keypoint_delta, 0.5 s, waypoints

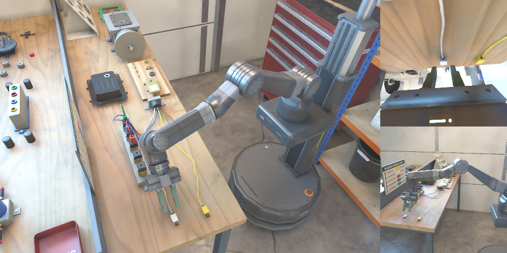R -53 885 487, 28 71 -65, 92 0 40, 32. Base. Camera 932, 1 72 70, 100 -1 0

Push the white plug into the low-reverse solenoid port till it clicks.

R509527480 B500500500
